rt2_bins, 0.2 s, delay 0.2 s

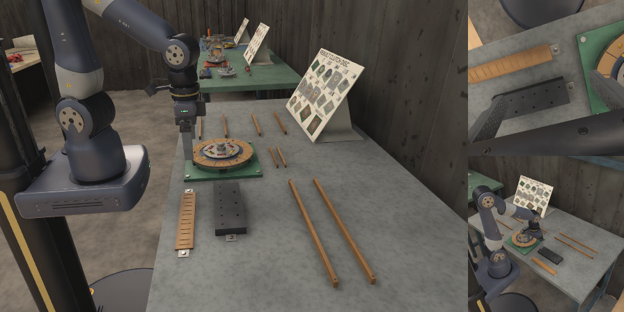R 324 -78 161, -1 1 -100, 1 100 1, 110. Base. Camera 386 -814 498, 6 89 -46, 100 -8 -3

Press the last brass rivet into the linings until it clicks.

1 128 128 128 128 128 128 0 128 128 128
